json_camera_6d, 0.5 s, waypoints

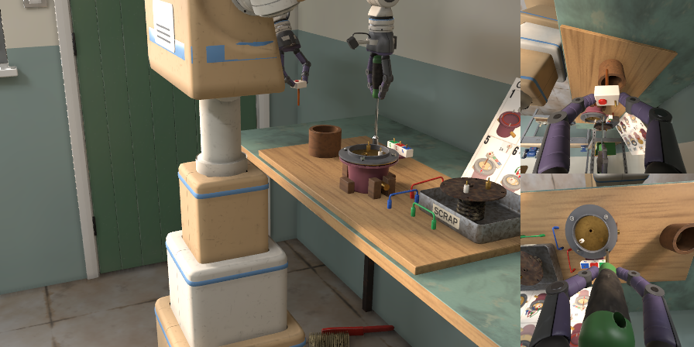R 290 -202 1564, 1 94 34, -29 -32 90, 22, tips 0 -19 145, 0 19 146. L 111 -272 1860, 30 95 -7, 80 -21 56, 31, tips 0 24 146, 0 -23 146. Base. Camera 591, -1 -94 -34
{"right": {"position": [0.290, -0.202, 1.564], "rotation": [-0.958, 0.110, -0.266, -0.287, -0.321, 0.903], "gripper": 0.022, "thumb": [0.000, -0.019, 0.145], "index": [0.000, 0.019, 0.146]}, "left": {"position": [0.111, -0.272, 1.860], "rotation": [-0.515, 0.223, 0.828, 0.803, -0.212, 0.556], "gripper": 0.031, "thumb": [0.000, 0.024, 0.146], "index": [0.000, -0.023, 0.146]}, "base": [0.000, 0.000, 0.000]}

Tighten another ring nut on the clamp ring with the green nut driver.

{"right": {"position": [0.290, -0.202, 1.563], "rotation": [-0.673, -0.240, 0.699, 0.739, -0.244, 0.628], "gripper": 0.009, "thumb": [0.000, -0.021, 0.146], "index": [0.000, 0.020, 0.146]}, "left": {"position": [0.111, -0.272, 1.860], "rotation": [-0.515, 0.221, 0.828, 0.803, -0.213, 0.556], "gripper": 0.016, "thumb": [0.000, 0.012, 0.142], "index": [0.000, -0.007, 0.141]}, "base": [0.000, 0.000, 0.000]}
